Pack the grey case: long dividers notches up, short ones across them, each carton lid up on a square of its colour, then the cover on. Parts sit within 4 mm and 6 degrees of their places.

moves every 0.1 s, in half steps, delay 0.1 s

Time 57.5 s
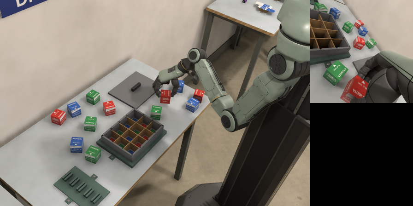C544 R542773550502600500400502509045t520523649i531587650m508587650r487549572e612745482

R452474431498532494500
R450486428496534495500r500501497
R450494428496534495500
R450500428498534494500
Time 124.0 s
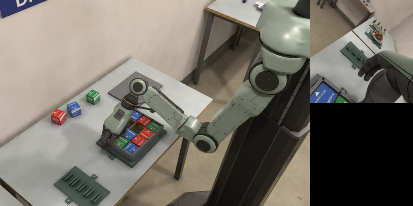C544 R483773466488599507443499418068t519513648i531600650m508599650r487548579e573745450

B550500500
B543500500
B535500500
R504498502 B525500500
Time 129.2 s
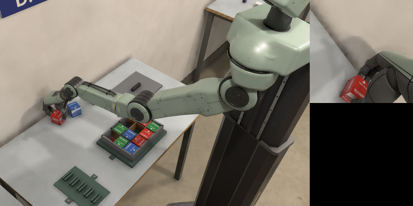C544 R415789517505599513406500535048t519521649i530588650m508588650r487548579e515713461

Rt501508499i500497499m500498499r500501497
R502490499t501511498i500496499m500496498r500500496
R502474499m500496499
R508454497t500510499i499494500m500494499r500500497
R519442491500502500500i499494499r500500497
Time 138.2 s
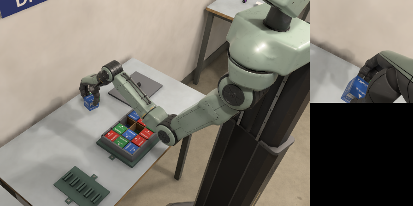C544 R460768524496600496429500570045t519522649i531587650m508586650r487551568e550739452

R599500470494486502500
R602502470494488502500
R602504470494488502500
R595506471494488502500
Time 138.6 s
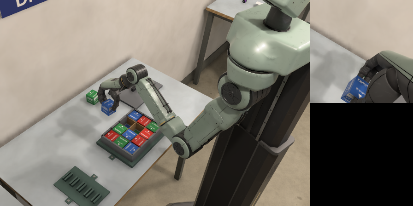C544 R479767518494600493423499564045t519522649i531587650m508586650r487552568e561744446

R583508474496492501500
R563512481497496500500
R541514488
R521510495499498498500
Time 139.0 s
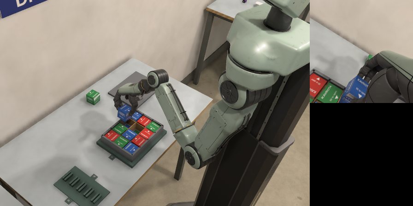C544 R498769512492599491419499559045t519522649i531587650m508586650r487552568e573748436

hold
hold
R503510500500498500500
R503520498503498500500
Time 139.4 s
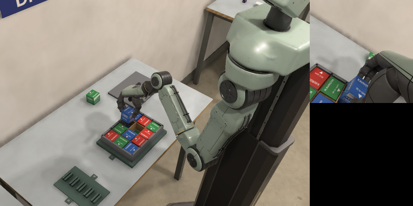C544 R499770511493599490419500558045t519522649i531587650m508586650r487552568e573748436

R503520498
R502518499501500502500
R497518502
R494518505
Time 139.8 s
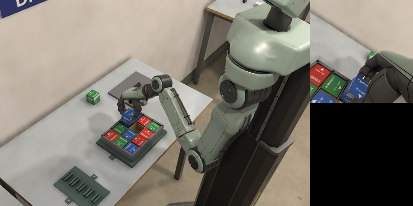C544 R500775511492599491418498557045t519522649i531587650m508586650r487552568e575748434

R496512505
R501508504
R502506503502500499500
R499508498505500496500
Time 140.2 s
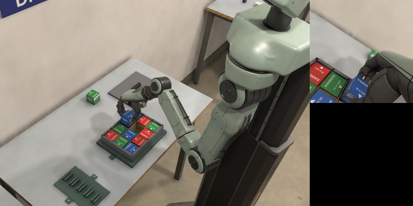C544 R499778512492599491418498557045t519522649i531587650m508586650r487552568e575748434

R497512492510500493500
R496512488513500491500
R499508491510500493500
hold
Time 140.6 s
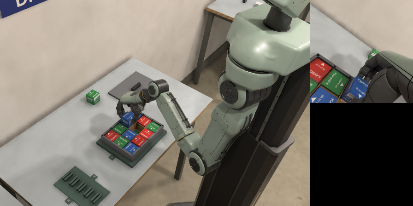C544 R499780511498600499418499557045t519522649i531587650m508587650r487552568e575749431

hold
hold
R499502498502500499500t500505499i500498499m500497499
R498504497503500498500t501500500i500499500m500499500
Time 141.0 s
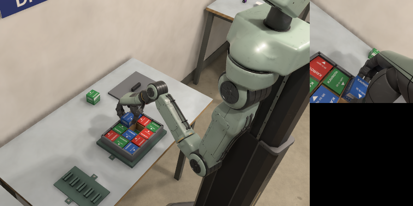C544 R499780511498600499418499557045t519522649i531587650m508587650r487552568e576749431

Rt500499500i500501500m500501500
R499502498
Rt499500500i500501500m500501500
R500498500t500499500i500501500m500501500
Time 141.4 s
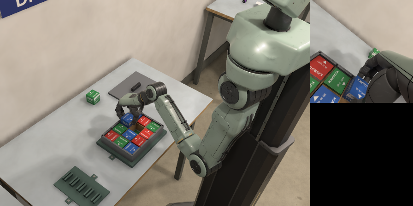C544 R499781510499600501418499557049t520520649i531588650m508588650r487552568e576749430

R500488500t500495500i500505500m500506500r500500501
R495476504t500492500i500509500m500510500r500498505
R476476522t500493500i500509500m500510499r500497508
R454480546502498499500i500506500r500497508
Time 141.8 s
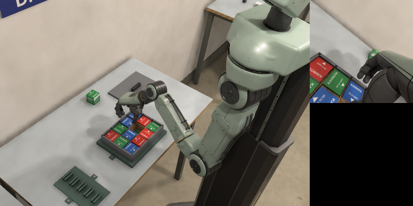C544 R498778511499600501418499557062t519514649i531595650m508596650r487550571e573748433

R436488561t500499500r500499506
R426494571500496500500
R424496572498496501500r500500502
R424496572498496501500
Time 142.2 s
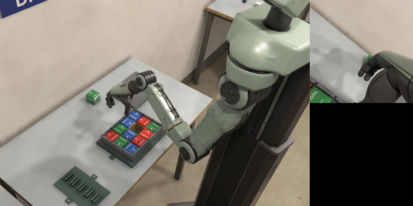C544 R483776525500600501417500555068t519512649i531599650m508600649r487549579e560743450

R424498572
R424500572501496502500
R429504569
R435506564503498500500
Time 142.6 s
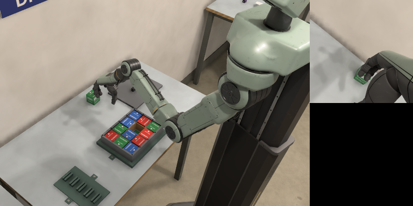C544 R467776541500600499415501553068t519512649i531599650m508600649r487548579e547732466

R442510557503498500500
R449516549501498502500
R456520542
R471522528
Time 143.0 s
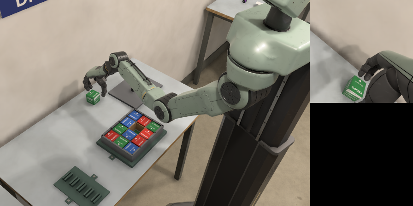C544 R454779553501600499414501551068t519512649i531599650m508600649r487548579e536719477

R485522516
R495516506
hold
hold
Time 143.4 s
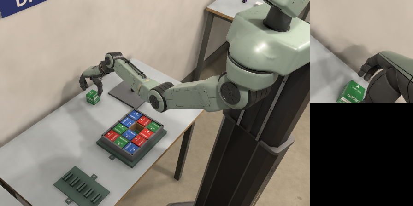C544 R451782557500600499414501551068t519512649i531599650m508600649r487548579e534716480

hold
R500510500t500504500i500496500m500497500
R500520500t500505500i500495500m500495500
R502524499t500505500i500495500
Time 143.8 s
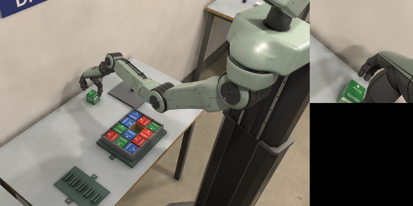C544 R451783557500600500414500551067t519513649i531598650m508599649r487548579e534716479

R502526499t500504500i500495500m500495500
R500522500t500504500i500495500m500495500
R500514500t500504500i500495500m500496500
Rt500504500i500495500m500496500
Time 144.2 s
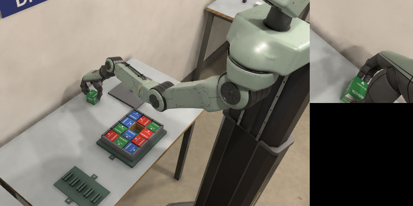C544 R451789556500600500414500552054t519519649i531591650m508593649r487548579e534715480

Rt500504500i500495500m500496500
R500500500t500499500i500501500m500496500
Rt500499500i500501500m500496500
R500498500t500504500i500498500m500501500
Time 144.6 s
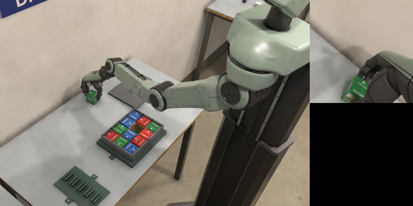C544 R451789556500600500414500552048t519521649i531588650m508588650r487548579e534715480

R502488499t500509499i499495500m500499500r500500498
R503472498t501513498i499494499m500497499r500500496
R509448491t501511498m500495499
R518432484i500493499m500494499r500500496
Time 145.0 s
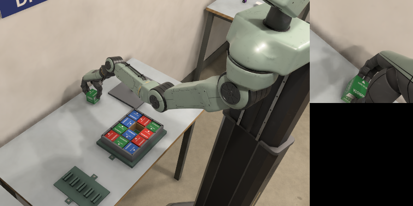C544 R452785556500600500414500551046t519523649i531587650m508588650r487548576e535718478

R533438471497500500500r500500497
R545448463494502499500t501510499r500500497
R553460454493502497500r500501497
R563468444492502496500
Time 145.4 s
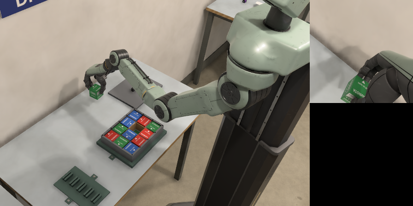C544 R459772549500600498415501552045t519523649i531586650m508587650r487549572e543727471

R571478438490502497500t501512498r500501497
R575484436490504497500
R575492433490504497500r500501498
R575498433490502497500
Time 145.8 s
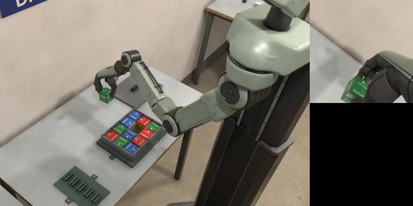C544 R473768537501600494416504554045t519523649i531586650m508587650r487550569e550735463

R576500435490502497500t501511498i499494499m500495498r500502499
R576502435490502497500
R575504433492502496500
R575504433492502496500
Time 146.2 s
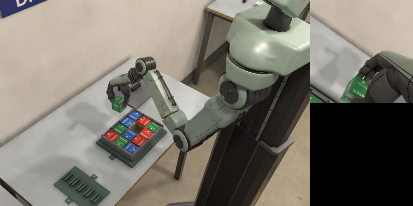C544 R491767521501599488417508556045t519523649i531587650m508587650r487552568e564744448

R573506437492502499500
R565510443493502497500
R550512454
R533514471
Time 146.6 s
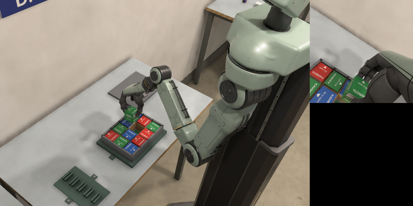C544 R506769507502599484418511557045t519523649i531587650m508587650r487552568e573748436

R518512484497500500500
hold
R502502499499500498500
hold
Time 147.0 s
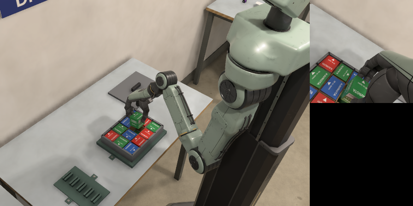C544 R509771504502599483418512557045t519523649i531587650m508587650r487552568e575748434

hold
R502510499500502503500
R504522499497504507500
R504524499
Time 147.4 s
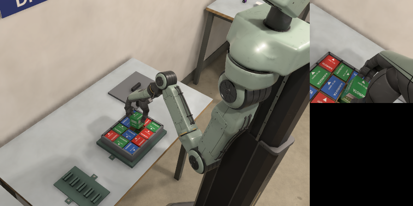C544 R510772504501598483419511557045t519523649i531587650m508587650r487552568e576749432

R502520499
R500514500
R498508501
R498504504
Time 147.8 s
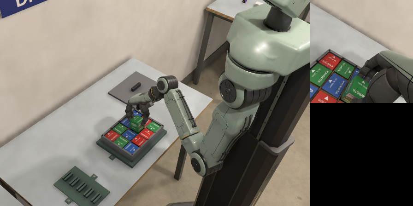C544 R510776504500598482419510558045t519523649i531587650m508587650r487552568e577749431

R499504506503500500500
R501506504506500501500
R502508496508502501500
R502514489515502504500
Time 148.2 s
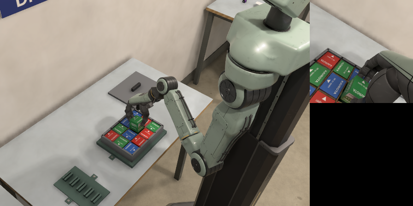C544 R510778505499599485419508558045t520523649i531586650m508587649r487552568e578749429

R502518486520500503500
R503512490514500502500
R501502494
hold
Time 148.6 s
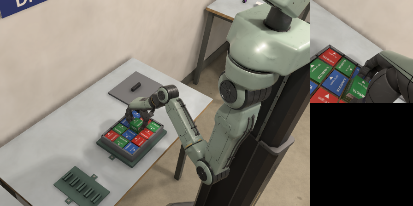C544 R510780503498600495419501559045t520523648i531586650m508587649r487552568e582749422

hold
R500506500503500500500t501508499i500496499m499496499
R500508497506500501500t500503500i500498500m500499500
R501508494506500501500t500499500i500501500m500501500
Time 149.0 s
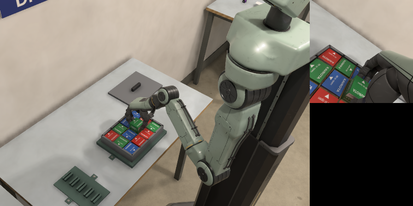C544 R510781503497600496419500559045t520523649i531587650m508587649r487552568e582749422

R500506497
R499506498503500500500i500501500m500501500
Rt500499500i500501500m500501500
R499490498t500497500i500503500m500503500
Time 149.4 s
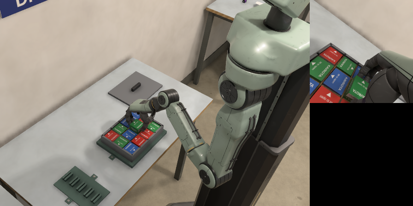C544 R510783502497600499420498559049t519521649i531588650m508589650r487552568e584749419

R500478503t500493500i500508500m500506500r500499503
R499472523t500496500m500506500r500499506
R498474548t500499500i500504500r500499506
R495480575r500499506
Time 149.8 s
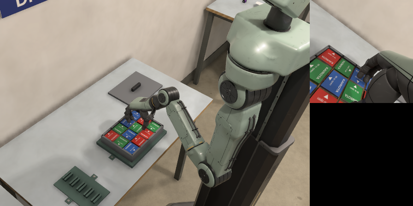C544 R510778506496600500419497559061t519515649i531596650m508595650r487551572e581749424

R494486594r500498505
R492490602500498497500r500498504
R494494601r500499503
R494496601
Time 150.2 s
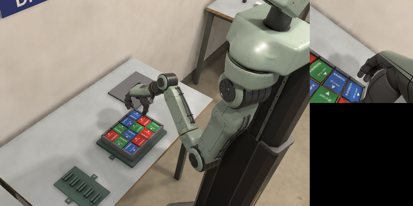C544 R508775526498600499419499558060t519516649i531596650m508596650r487549579e572747443

R494498601
R494498601502500499500
R494500601502498499500
R494504601
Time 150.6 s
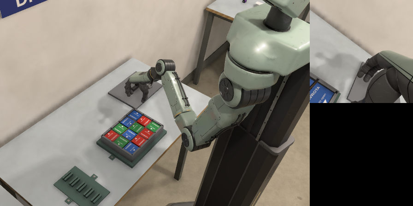C544 R507775546498600498419500558060t519516649i531596650m508596650r487549580e568742457

R493508599503500498500
R494512594
R494514586
R495522575503498500500
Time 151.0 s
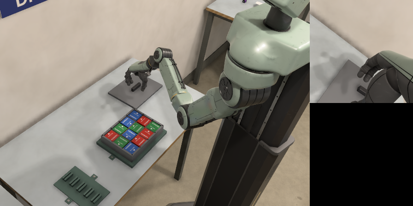C544 R506777570500600499418501557060t519516649i531596650m508596650r487549580e562729479

R495532565
R497536547
R499532526
R499524508
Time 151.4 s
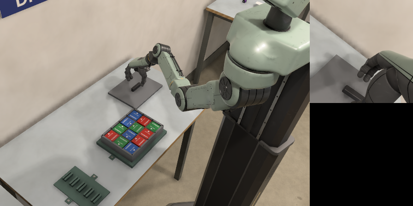C544 R505783582500600499417501556060t519516649i531596650m508596650r487549580e560721488

hold
hold
hold
hold
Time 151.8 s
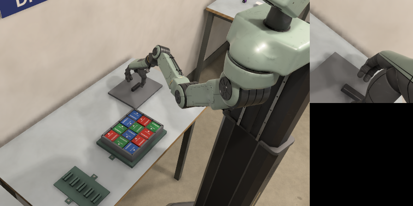C544 R505786583500600500418500557060t519516649i531596650m508596650r487549580e560720489

R500510500t500504500i500496500m500496500
R500520497500502500500t500505500i500494500m500495500
R500526497t500505500m500495500
R500528500t500504500i500494500m500495500
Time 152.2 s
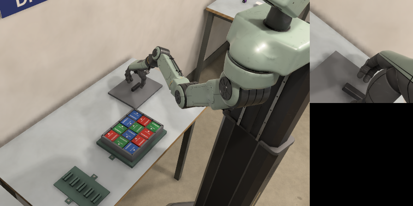C544 R505788583500600500418500557054t519519649i531592650m508592650r487549580e560720489

R500522500t500504500i500494500m500495500
R500514500t500504500i500494500m500495500
R500508500t500504500i500493500m500495500
Rt500504500i500493500m500495500
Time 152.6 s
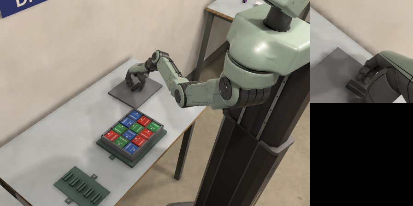C544 R505793583500600500418500557042t520524649i531585650m508586650r487549580e560719490

R502502499t500504500i500493500m500495500
R502504499t500505500i500493500m500495500
Rt500505500i499493500m500495500
Rt500505500i499493499m500495500
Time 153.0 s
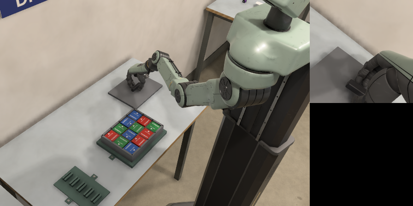C544 R505793583500600500418500557029t520529649i531575651m508579650r487549580e560719490

R499504498t500506500i500493499m500495500
Rt500506500i500494500m500495500
Rt500507500i500500499m500495500
Rt500507500i500501500m500495500
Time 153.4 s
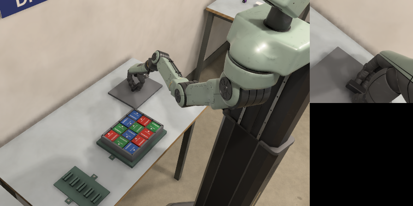C544 R505793584500600500418500557017t520535649i531569651m508572650r487549580e560719490

Rt500507500m500495500
Rt500503499m500498500
Rt500509497i499496499m500496498r500500499
Rt501516495i498493497m499493496r500500496
